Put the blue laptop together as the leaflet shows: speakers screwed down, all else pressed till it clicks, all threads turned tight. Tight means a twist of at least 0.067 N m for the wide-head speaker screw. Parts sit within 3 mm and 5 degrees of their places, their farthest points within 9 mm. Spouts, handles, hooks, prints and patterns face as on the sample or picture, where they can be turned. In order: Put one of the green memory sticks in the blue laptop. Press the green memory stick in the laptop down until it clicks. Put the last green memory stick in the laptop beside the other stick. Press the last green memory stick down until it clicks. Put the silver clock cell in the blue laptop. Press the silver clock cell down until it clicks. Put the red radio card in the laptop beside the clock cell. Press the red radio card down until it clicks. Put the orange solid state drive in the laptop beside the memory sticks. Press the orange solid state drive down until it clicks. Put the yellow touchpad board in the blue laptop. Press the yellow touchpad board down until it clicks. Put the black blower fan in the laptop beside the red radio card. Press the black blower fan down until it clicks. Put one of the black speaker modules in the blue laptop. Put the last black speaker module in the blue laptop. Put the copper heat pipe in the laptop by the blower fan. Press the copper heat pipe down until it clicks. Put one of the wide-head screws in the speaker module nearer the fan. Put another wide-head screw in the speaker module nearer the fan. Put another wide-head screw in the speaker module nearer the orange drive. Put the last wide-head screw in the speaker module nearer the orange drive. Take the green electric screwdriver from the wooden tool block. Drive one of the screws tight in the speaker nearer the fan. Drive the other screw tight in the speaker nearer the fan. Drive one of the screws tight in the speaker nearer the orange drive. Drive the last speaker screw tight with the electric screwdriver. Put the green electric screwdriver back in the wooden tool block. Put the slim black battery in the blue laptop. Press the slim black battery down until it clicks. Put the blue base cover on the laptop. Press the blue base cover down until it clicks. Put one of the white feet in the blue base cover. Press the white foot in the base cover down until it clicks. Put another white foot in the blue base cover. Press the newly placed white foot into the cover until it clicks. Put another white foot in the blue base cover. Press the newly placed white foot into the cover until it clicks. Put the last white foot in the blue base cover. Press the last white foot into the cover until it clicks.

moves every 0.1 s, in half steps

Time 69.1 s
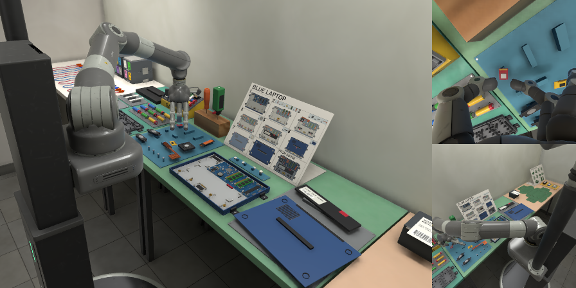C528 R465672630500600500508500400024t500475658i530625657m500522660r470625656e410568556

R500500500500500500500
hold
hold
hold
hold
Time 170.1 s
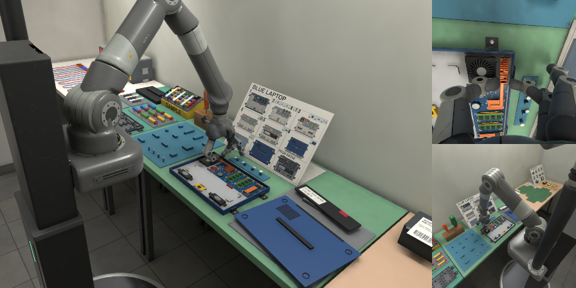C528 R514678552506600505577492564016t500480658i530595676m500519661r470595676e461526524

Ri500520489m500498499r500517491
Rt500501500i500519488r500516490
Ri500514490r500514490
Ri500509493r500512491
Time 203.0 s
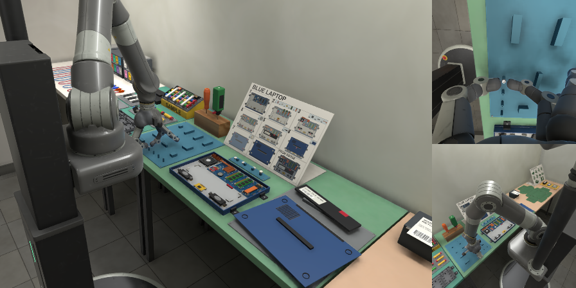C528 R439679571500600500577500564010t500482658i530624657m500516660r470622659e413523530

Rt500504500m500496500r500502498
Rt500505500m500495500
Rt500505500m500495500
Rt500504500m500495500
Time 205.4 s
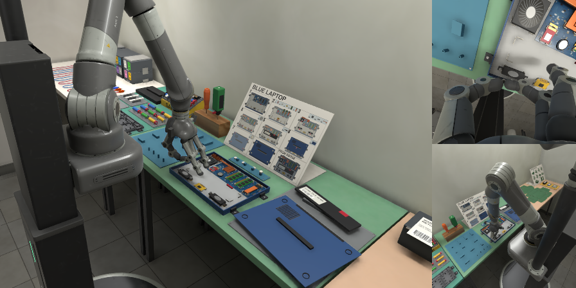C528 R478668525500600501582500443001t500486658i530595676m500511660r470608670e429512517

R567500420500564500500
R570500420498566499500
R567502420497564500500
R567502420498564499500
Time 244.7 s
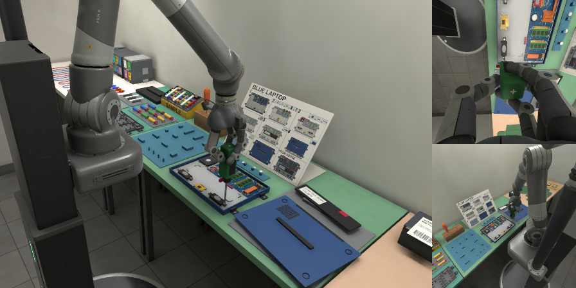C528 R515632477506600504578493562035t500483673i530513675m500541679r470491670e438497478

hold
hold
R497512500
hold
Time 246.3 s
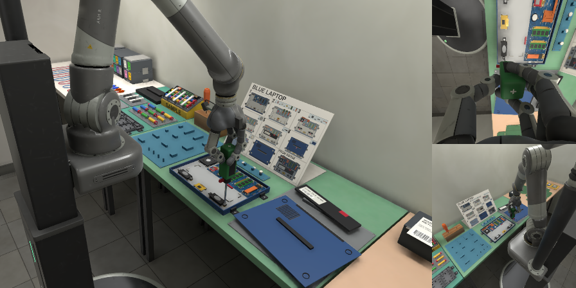C528 R515633477506600504578493562035t500483673i530513675m500541679r470491670e438497478

hold
R497512500
hold
R498512499500500500500
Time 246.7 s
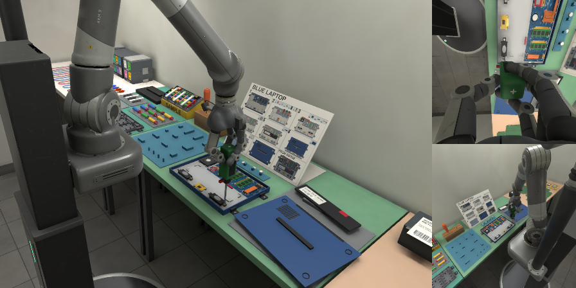C528 R515633477506600504578493562035t500483673i530513675m500541679r470491670e438497478

hold
hold
hold
R498510503
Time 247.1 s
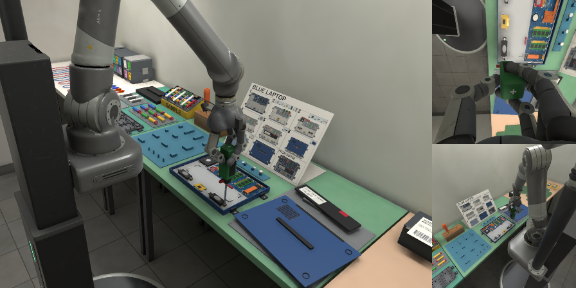C528 R515633477506600504577493563035t500483673i530513675m500541679r470492670e438497478

hold
hold
hold
hold
R499506502
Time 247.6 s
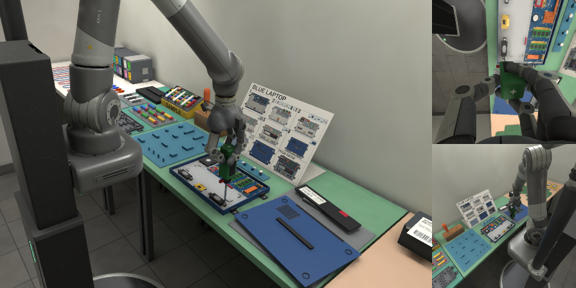C528 R515633477506600504577493564035t500483673i530513675m500541679r470492670e438497478

R499502502
R498500499499500502500
R498500499500498500500
hold
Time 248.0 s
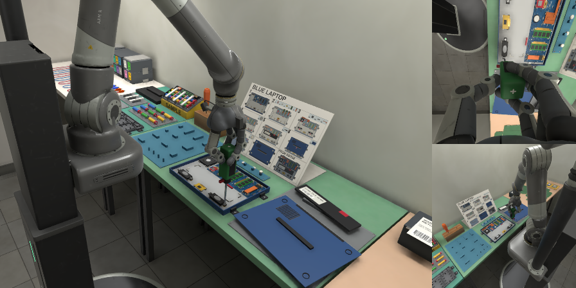C528 R514633477505600504576494565035t500483673i530513675m500541679r470491670e438497477

hold
hold
R502488501
R500476503
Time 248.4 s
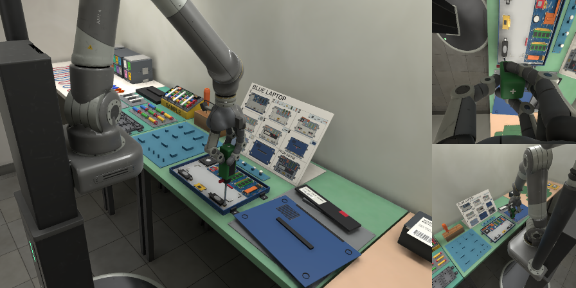C528 R514633477505600504576494565035t500483673i530513675m500541679r470491670e437497477

R501464511
R498462526
R498474562
R498480597
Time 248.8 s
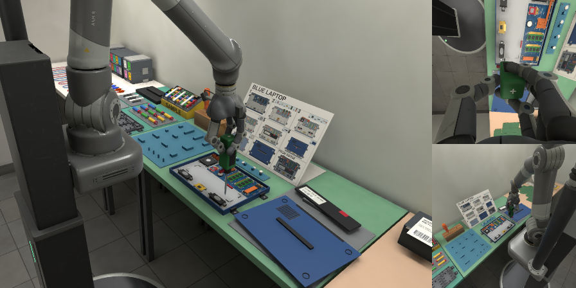C528 R514626484506600504576493564035t500483673i530513675m500541679r470491670e434496468

R496480613
R494480615
R494484615e493510571
R496486616e491514579
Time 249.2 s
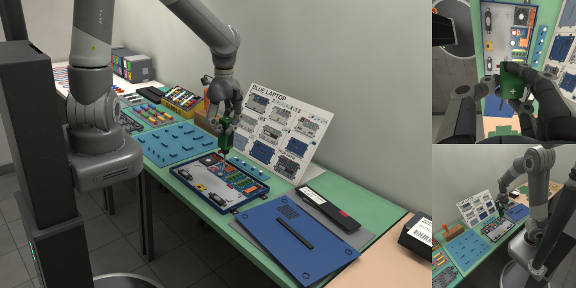C528 R513622509505600503576494564035t500483673i530513675m500541679r470491670e433497480

R496486619e494518573
R496488616503502500500
R497490614
R496490616
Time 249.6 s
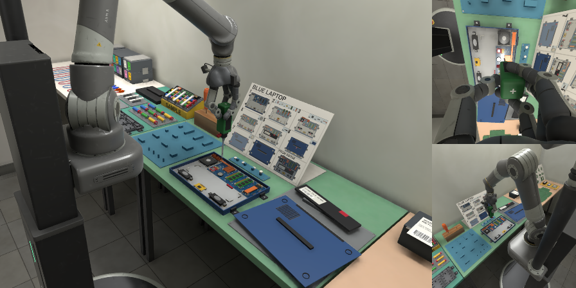C528 R512620535505600503577494564035t500483673i530513675m500541679r470491670e431501497

R495490618
R496490616
R497488614
R496488616503502500500e498542567
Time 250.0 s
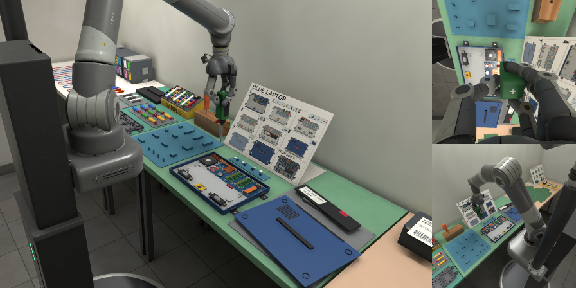C528 R511618562505600503577494564035t500483673i530513675m500541679r470491670e431509512

R496490616e500546568
R497492614
R497492614
R497494614
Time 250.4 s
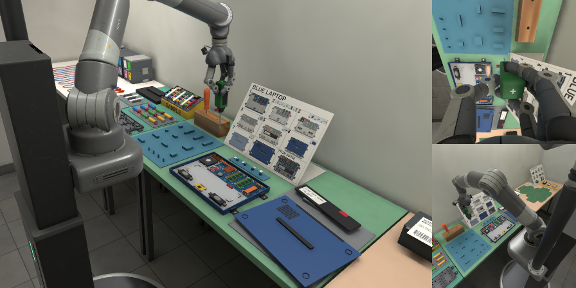C528 R510616587505600503577494563035t500483673i530513675m500541679r470491670e432520526

R496496616
R498498613503502500500
R498498600
R499498583
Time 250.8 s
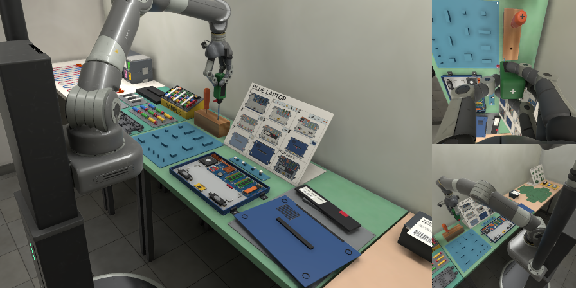C528 R509616612505600503578494562035t500483673i530513675m500541679r470491670e438534539

R500498558
R502498537
R503496515
hold
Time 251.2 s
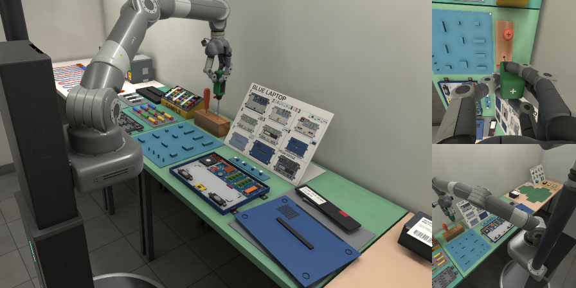C528 R509617622505600504578494562035t500483673i530513675m500541679r470491670e442541543

hold
hold
hold
hold
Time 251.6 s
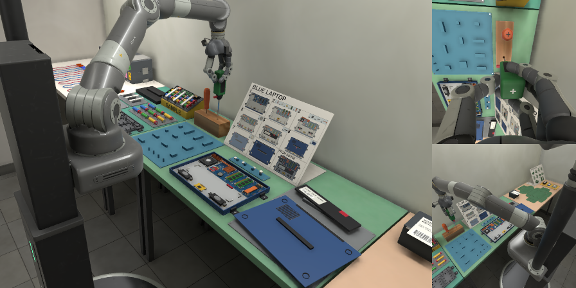C528 R509616622505600504578493562035t500483673i530513675m500541679r470491670e442541543

R500508500
R499520502e494510508
R497524500
R498522499
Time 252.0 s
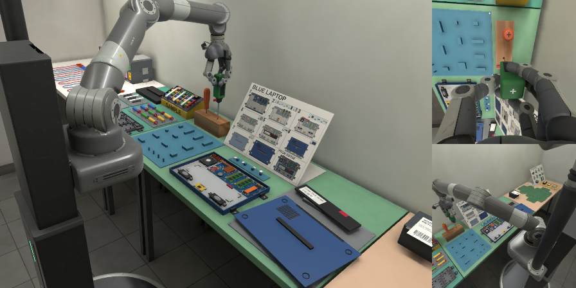C528 R509621622505600504578493562035t500483673i530513675m500541679r470491670e441542544

R500528497
R500540500
R499552502
R500552500
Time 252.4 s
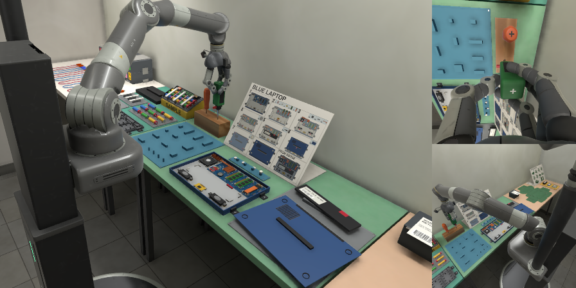C528 R509631622505600504578493562035t500483673i530513675m500541679r470491670e441545546

R501538498
R501524498
R498510499
hold
